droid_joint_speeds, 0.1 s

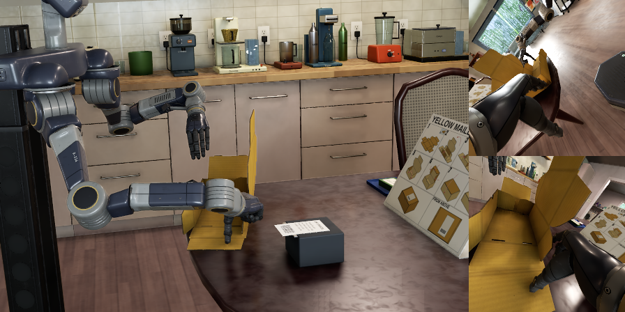R joints 48 51 -61 59 102 -76 -65, 545 -186 784, -6 43 -90, 46 81 36, 71, tips 19 -12 123, 16 104 124, 6 44 74, -10 40 66, -21 39 60. L joints 91 60 -77 101 107 -91 -75, 359 287 862, 11 -17 -98, -9 98 -18, 96, tips 16 12 123, 21 -104 125, 4 -106 125, -12 -107 121, -28 -104 102. Torso joints 484. Base. Camera 702 -1775 1368, -10 97 -24, 99 9 -4

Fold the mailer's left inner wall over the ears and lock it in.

[-0.02, 0.01, 0.01, -0.04, 0.03, -0.04, -0.05, 0.31, 0.014, 0.001, -0.004, 0.000, -0.016, 0.005, 0.000, 0.000, 0.000, 0.000, 0.000, 0.000, 0.000, 0.000, 0.000, -0.77, 0.18, 0.23, -1.10, 0.27, -0.01, -0.47, 0.01, 0.000, 0.000, 0.000, 0.000, 0.000, 0.000, 0.000, 0.000, 0.000, 0.000, 0.000, 0.000, 0.000, 0.000, 0.000, -0.004, 0.000, 0.000, 0.00]
